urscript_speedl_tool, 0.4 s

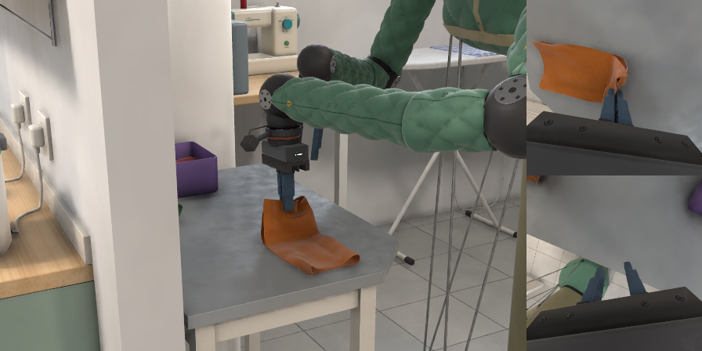R 89 467 1674, -13 96 -24, -87 0 48, 35. L 38 488 1391, 3 100 -7, -44 8 90, 2. Base. Camera 560, 0 30 96, 100 2 0

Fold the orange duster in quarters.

speedl(in_tool([0.000, 0.000, 0.000, 0.00, 0.00, 0.00]), a=5) # right
rq_move(173) # right
speedl(in_tool([0.000, -0.013, -0.018, -0.01, 0.01, 0.00]), a=5) # left
rq_move(255) # left
set_base([0.000, 0.000, 0.000])
